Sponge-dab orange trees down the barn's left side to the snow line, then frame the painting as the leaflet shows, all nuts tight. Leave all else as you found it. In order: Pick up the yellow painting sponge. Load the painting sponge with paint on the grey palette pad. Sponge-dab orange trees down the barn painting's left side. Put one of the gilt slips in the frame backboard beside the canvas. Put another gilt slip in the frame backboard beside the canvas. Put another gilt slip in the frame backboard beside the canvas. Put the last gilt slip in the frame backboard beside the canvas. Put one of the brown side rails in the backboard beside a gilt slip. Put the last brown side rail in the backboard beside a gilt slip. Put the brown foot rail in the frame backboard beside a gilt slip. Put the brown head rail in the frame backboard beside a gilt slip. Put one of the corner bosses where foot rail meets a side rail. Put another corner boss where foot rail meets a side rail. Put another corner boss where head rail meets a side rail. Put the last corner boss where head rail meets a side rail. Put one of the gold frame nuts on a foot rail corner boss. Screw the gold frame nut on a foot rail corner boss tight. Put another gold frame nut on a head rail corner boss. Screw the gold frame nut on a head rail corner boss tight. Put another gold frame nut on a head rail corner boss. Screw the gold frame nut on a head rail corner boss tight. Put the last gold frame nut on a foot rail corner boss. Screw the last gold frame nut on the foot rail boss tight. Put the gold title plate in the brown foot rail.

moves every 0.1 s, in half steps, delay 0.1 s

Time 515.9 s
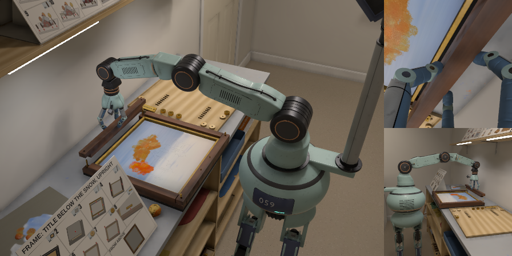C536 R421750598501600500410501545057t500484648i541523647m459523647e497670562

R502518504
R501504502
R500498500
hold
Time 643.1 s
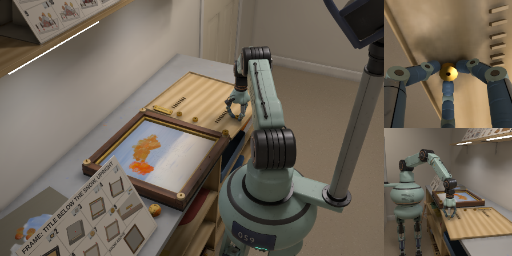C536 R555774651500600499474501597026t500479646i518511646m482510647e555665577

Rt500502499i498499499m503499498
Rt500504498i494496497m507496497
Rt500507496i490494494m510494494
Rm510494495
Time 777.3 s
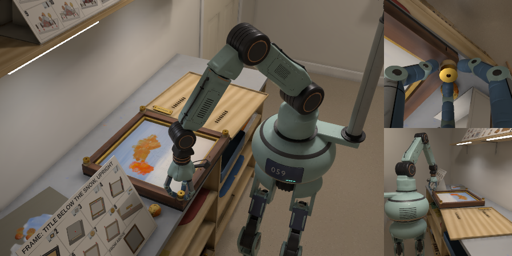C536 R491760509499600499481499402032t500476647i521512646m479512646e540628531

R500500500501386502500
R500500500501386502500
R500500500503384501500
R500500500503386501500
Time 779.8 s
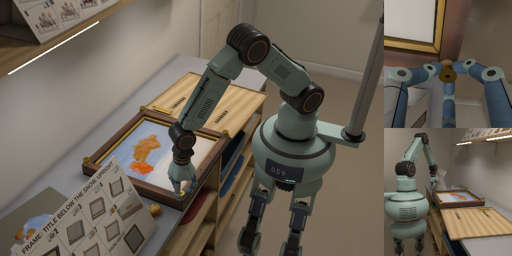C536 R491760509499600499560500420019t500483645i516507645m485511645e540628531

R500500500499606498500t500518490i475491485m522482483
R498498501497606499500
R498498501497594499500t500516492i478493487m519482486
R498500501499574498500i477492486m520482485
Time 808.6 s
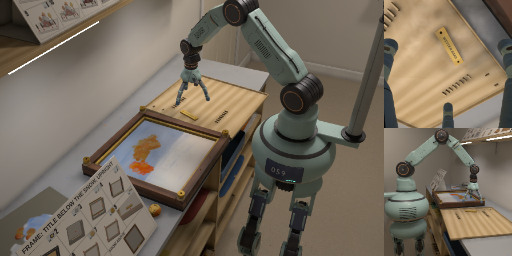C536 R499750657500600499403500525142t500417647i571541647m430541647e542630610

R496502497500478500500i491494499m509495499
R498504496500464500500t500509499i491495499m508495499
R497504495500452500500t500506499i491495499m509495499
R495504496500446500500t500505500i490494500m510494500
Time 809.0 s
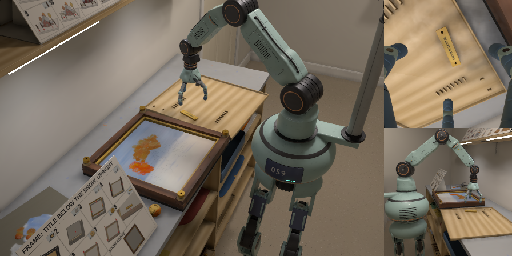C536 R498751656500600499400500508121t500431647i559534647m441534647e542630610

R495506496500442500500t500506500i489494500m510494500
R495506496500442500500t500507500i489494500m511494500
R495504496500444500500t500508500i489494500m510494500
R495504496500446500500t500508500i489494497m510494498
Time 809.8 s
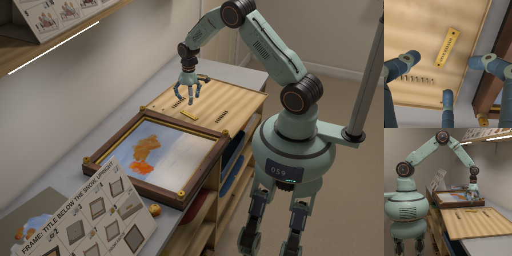C536 R497753654501600499426500433067t500450647i532519639m467519640e540631609

Rt500512490i498499497m503498496
R500500500t500512488
Rt500510496i494497497m506497497
Rt500499501i499500500m501500500
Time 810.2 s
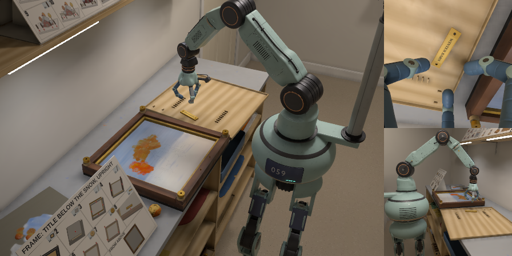C536 R497753654501600499431500428049t500466637i527516633m473516633e540631609

R500504500t500500497m499501500
R500522500t500502498i497498499m503498499
R500544500501502502500t500508496i490493494m510494494
R498568501t500500499i502500500m498501500
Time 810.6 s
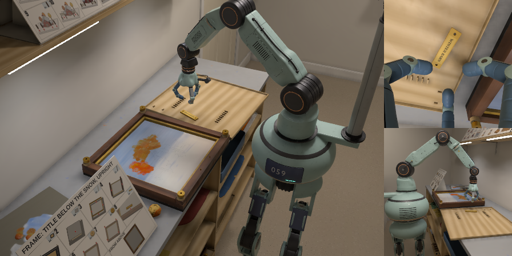C536 R497755654501600499430500428044t500469634i525515632m475515632e539632610

R498584501i505503502m495503502
R500576500501500502500
R500558500
R500538500
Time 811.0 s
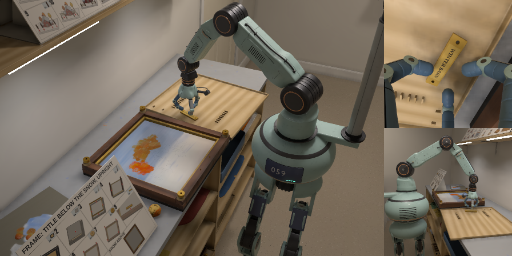C536 R496772654500600499430500429044t500469633i526515632m474515632e534642614

R500526500
R500514500
R500504500
hold
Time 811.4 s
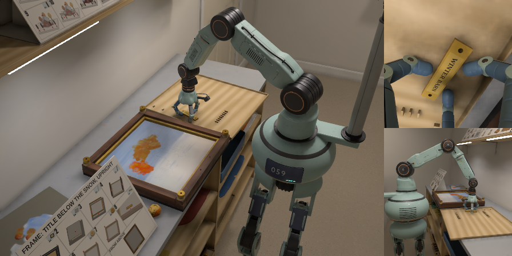C536 R496778654500600500430500429045t500469633i526515632m474515632e532646616

hold
R500502500
hold
R500504500
hold
Ri501500501
hold
Rt500504501i496497501m505497501
R500502500t500511500i490494500m510494500
Rt500512500m510494500
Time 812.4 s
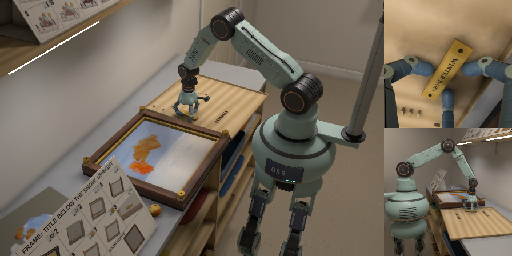C536 R496778654500600500430500429040t500471633i525514632m476514633e532646616

Rt500511500i490494500m510494500
Rt500499499i500499499m500498499
Rt500501497i499496496m502496496
R500504500m501496496
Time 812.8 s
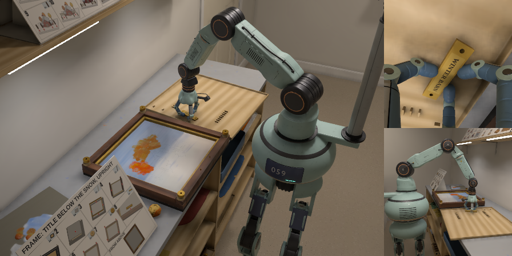C536 R496778654500600500430500429029t500475633i518512632m482512632e532646616

R500500500t500502498i500497498m501497498
Rt500502499i500498500m500497499
R500500500
R500502500
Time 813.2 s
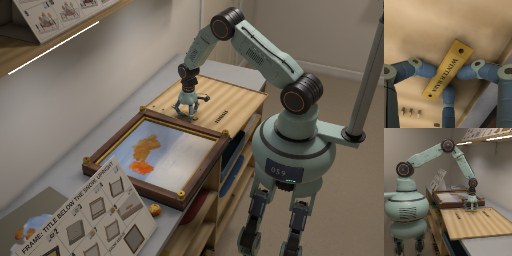C536 R496778654500600500430500429029t500474632i518511631m482511631e532646616

hold
R500502500
hold
hold
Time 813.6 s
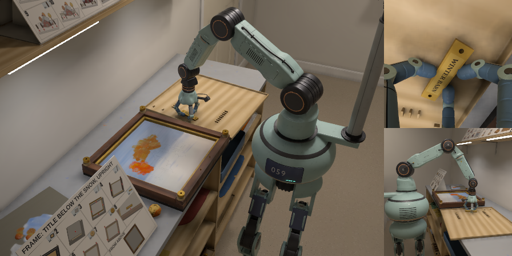C536 R496778654500600500430500429029t500475632i518511631m482511631e532646616

hold
R500474500i501497499m499497499
R499442498
R501406493500504500500
R504390477500508500500
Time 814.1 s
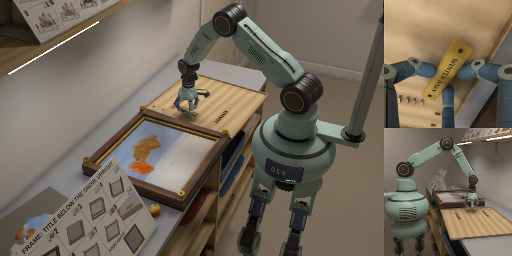C536 R496770654500600500430500429030t500474632i519511631m482511631e534642614

R511410437500522500500
R519444396499538498500
R521474372499548498500
R522494365499550498500
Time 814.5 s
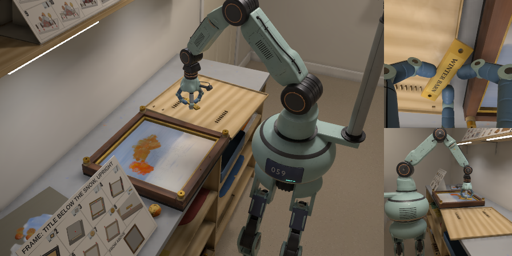C536 R499753638499600501416500445030t500474632i519511631m482511631e541626601

R524502364497550499500
R524502364497552499500
R523502362497552499500
R523502362498550501500
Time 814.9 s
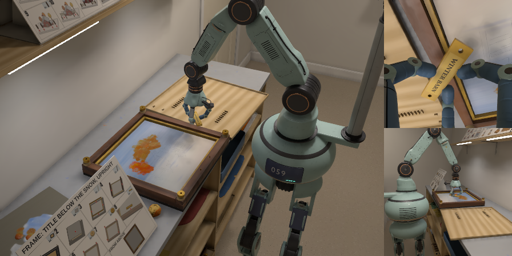C536 R504753608500600501402500481030t500474632i519511631m482511631e544618584

R523500362498550501500
R524500364497550499500
R523502367497550499500
R522502374497548499500
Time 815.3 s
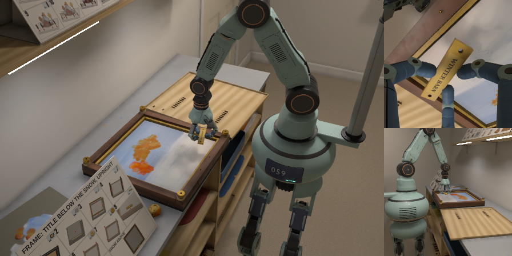C536 R510753578500600502402500520030t500474632i519511631m482511631e547613567

R517500397497538499500
R512500427497526499500
R507500462497514499500t500504498i501498500m499497500
hold
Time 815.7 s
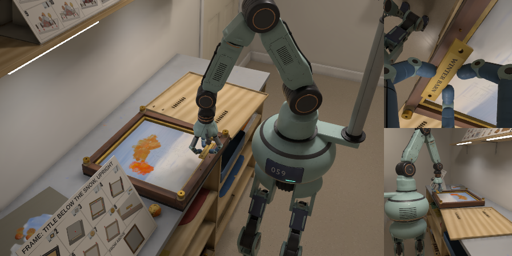C536 R514753558501600502410500544030t500474632i519511631m482511631e551612555

R499500498t500503499i498499499m502499499
hold
R499504498498500501500
R494526494t500504499i497497499m503497499
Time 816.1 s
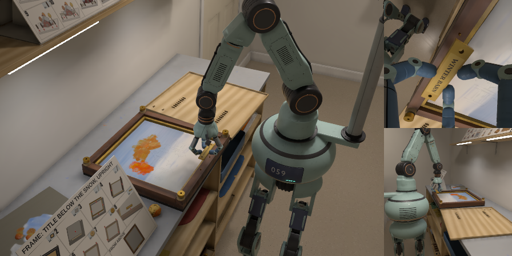C536 R513753558501600501410500544029t500475632i518511631m482511631e551612554

R492548489499500503500
R492548490
R496534497
R500518500
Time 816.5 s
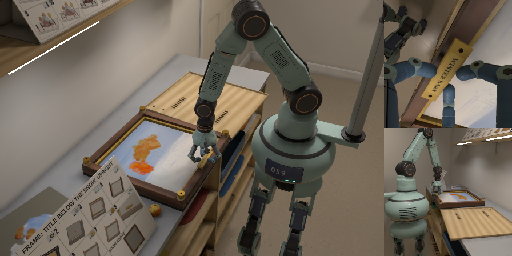C536 R512763556500600500410499545027t500475632i517511631m483511632e542618553

hold
hold
hold
R500502500
R500506500500498500500
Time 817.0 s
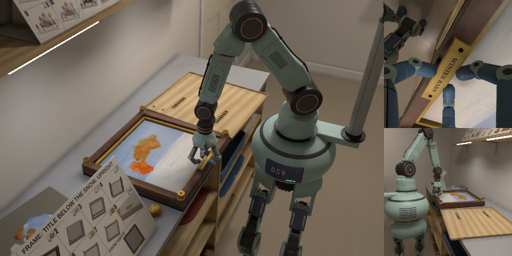C536 R512763556499600500410499545027t500475632i517511631m483511631e542619553

R500506500
R500504500500498500500
R498502501
R497502499500502500500
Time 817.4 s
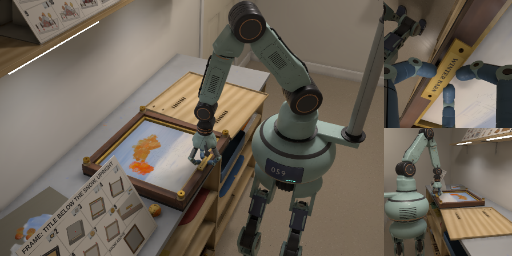C536 R512764556499600500410499543027t500475632i516511631m484511631e541619553

R499502498
R501502497500498500500
R502500499500498500500
R503500501500502500500
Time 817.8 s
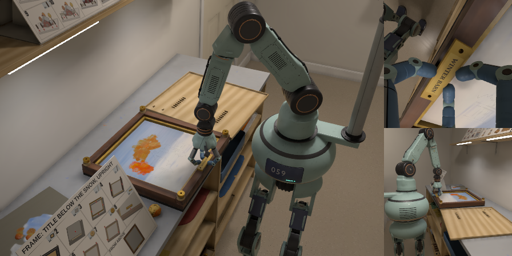C536 R512765556499600500410499543026t500475632i516511631m484511631e540620552

R501502502
R500504500
R497506499
R499510498
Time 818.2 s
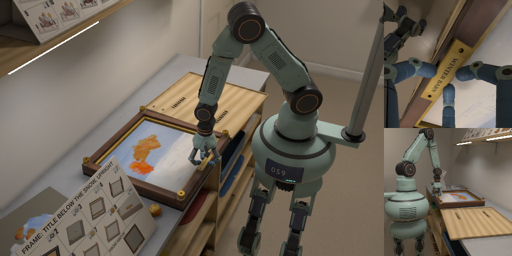C536 R512765556499600500410499544026t500475632i516511631m484511631e540620552

R500508500
hold
hold
R500500500
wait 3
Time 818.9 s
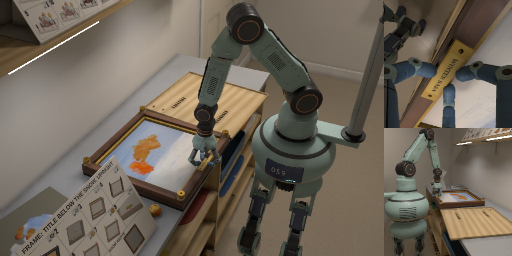C536 R512766556499600500410499544026t500475632i516511631m484511631e539621552

Rt500503499i500499500m500498500
Rt500501500i500499500m500499500
Rt500498500i502501500m498501500
Rt500496500i504502500m496502500
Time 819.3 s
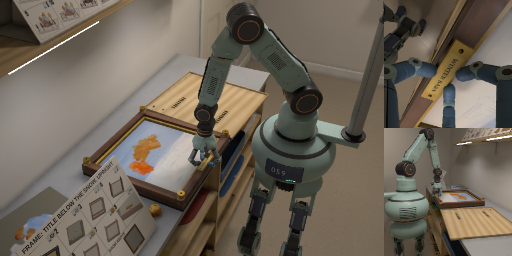C536 R512766556499600500410499544027t500474633i516511631m484511631e539621552

Rt500492500i509505500m491505500
Rt500493501i509504501m491504501
Rt500498500
Ri504500501
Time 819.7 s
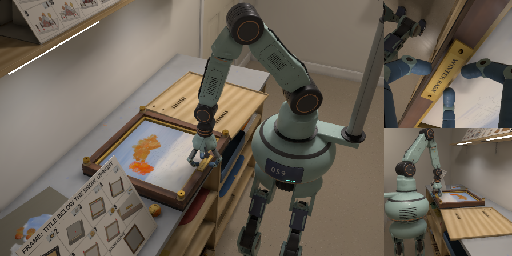C536 R512766556499600500410499544044t500467633i524515631m476515632e539621552

Rt500502500i502500501m498500501
hold
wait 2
R500492500
R500472500
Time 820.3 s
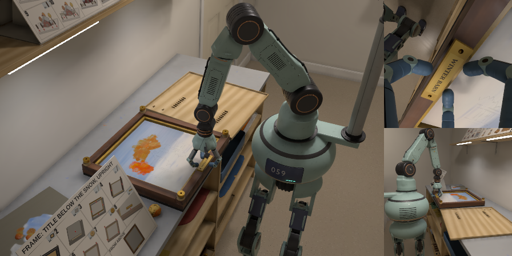C536 R512766556499600500410499544046t500469633i527516632m473515633e539621552

R500454500
R500446500
R500454500
R500476500
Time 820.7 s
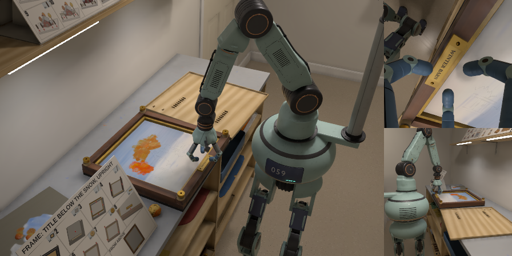C536 R512757556499600500410499544046t500469633i527516632m473515633e547615553

hold
hold
hold
R504476507
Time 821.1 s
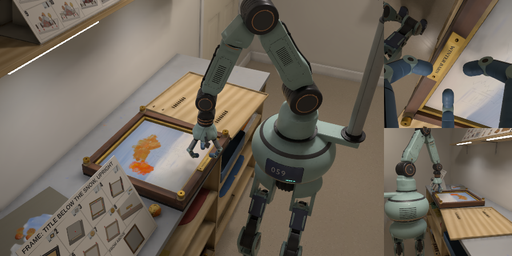C536 R512754556499600500410499544046t500469633i527516632m473515633e550613554

R510448518
R517420527500502500500
R521398534500504500500
R522384540500504500500
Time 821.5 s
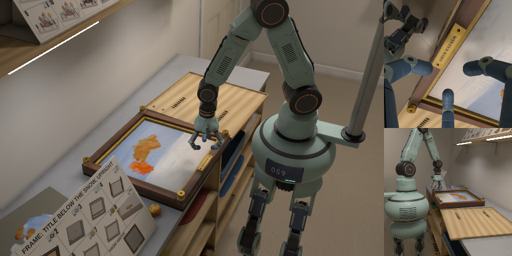C536 R514744559499600500411499545046t500469633i527516632m473515633e560607556

R521382543501504497500
R520382541501504497500
R524380544501504497500
R529392553501506497500
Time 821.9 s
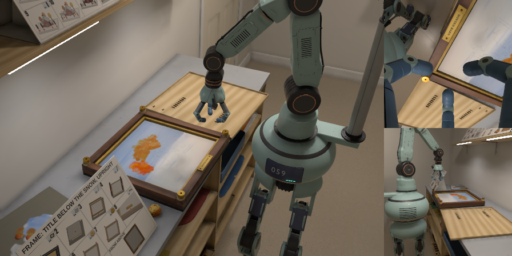C536 R519718568499600499412499548046t500469633i527516632m473515633e586599559

R533410564
R542464582
R551522597502502499500
R551554602
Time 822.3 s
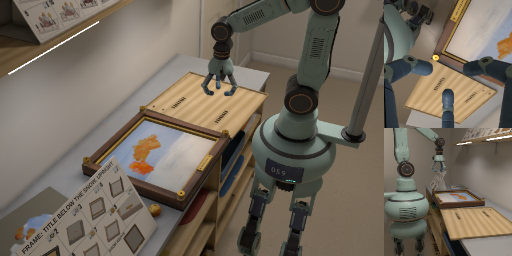C536 R527700582499600499413499550046t500469633i527516632m473515633e600599556

R551564602
R552568599
R553570601504500498500
R553570601
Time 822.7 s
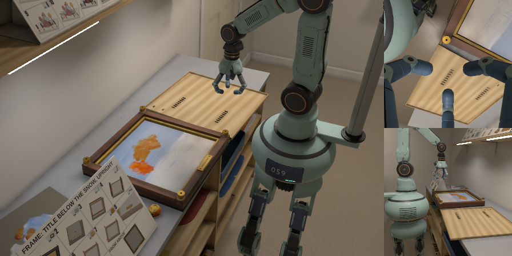C536 R538713604499600498414500551046t500469633i527516632m473515633e592599560

R554568598
R555570600504500498500
R555570600
R555570600
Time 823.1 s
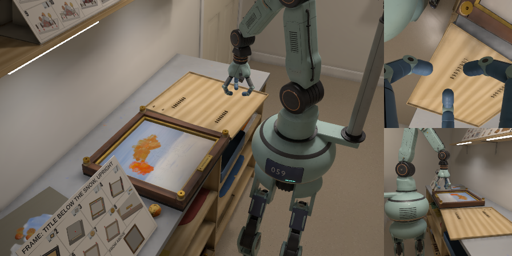C536 R549728626499600498414500550046t500469633i527516632m473515633e580600577

R555568600
R554568598
R550566591503500496500
R539550572
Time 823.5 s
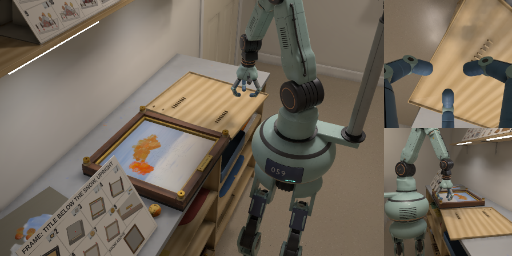C536 R561743647499600498414500550046t500469633i527516632m473515633e576608602

R528536551
R514520526
hold
hold
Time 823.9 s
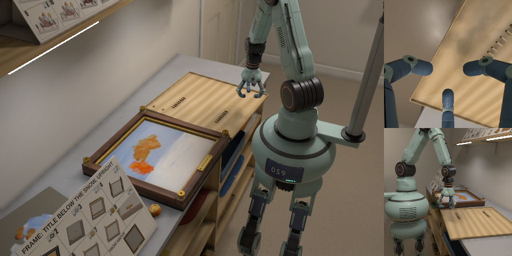C536 R567751659500600499414501550046t500469633i527516632m473515633e577614615

hold
R500522500
R501546502
R501570502
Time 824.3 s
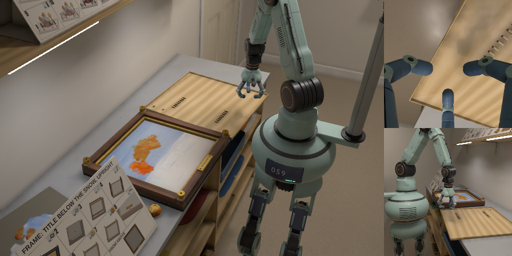C536 R567754659501600499414501550046t500469633i527516632m473515633e575617619

R500584500
R502582499
R502568499
R500546500
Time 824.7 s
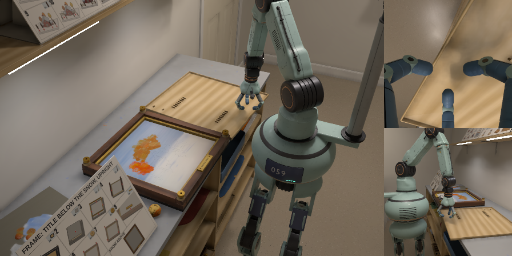C536 R567769659501600499414501550046t500469633i527516632m473515633e572626628

R498530501
R485514506
R470504512
R463500516
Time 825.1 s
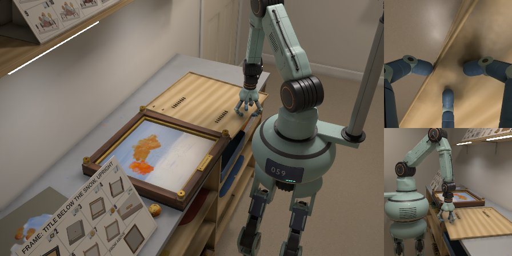C536 R566777660501600499414501550047t500467633i527516632m473515633e568632633

R462500518t500502499
R462500518
R462500518t500503499
R463500516
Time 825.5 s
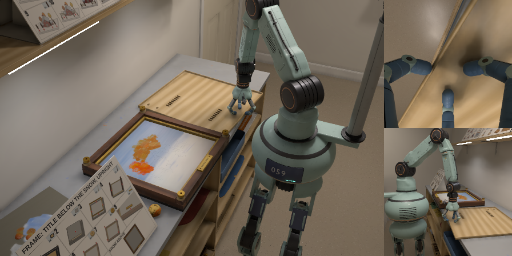C536 R558777663501600499414501550047t500467633i527516632m473515633e565633632

R463500516t500503499
R462500518t500503499
R466500516501500502500t500503499
R480500509
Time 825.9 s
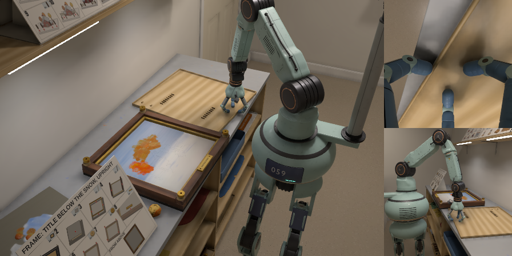C536 R549777667501600500414501550046t500469633i527516632m473515633e560636632

hold
hold
R503480501t500500502i506503507m494503507
R504456500t500491512i516509514m484509514
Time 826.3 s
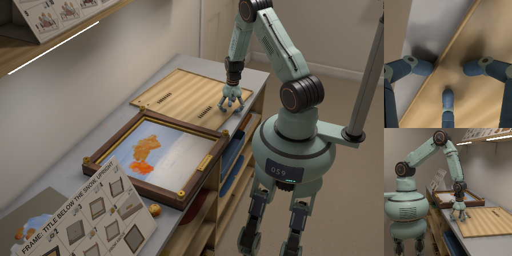C536 R548777668500600500414500550045t500469633i527516632m473515633e559636632

R504426498t500479514i515509512m485509512
R501404497t500483509m490506506
R505390497
R514388492t500498500
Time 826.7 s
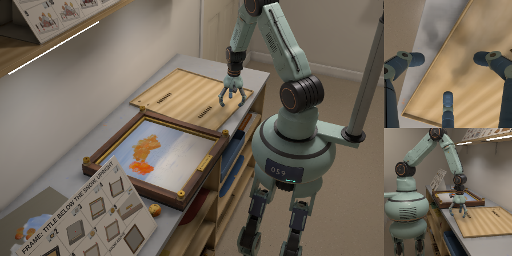C536 R548758668500600500414500550083t500451647i543525646m457525646e566622620

R527388487
R537392484t500499500
R542398481
R541404480
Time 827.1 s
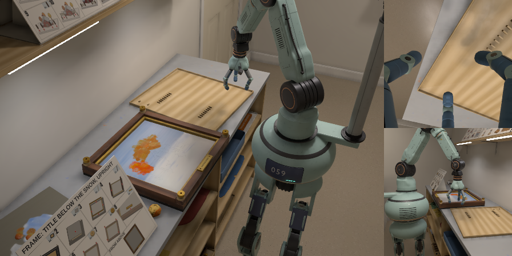C536 R554737665500600501414499551084t500450647i543525646m456525647e573611609

R533428484
R522450490
R511474496
hold
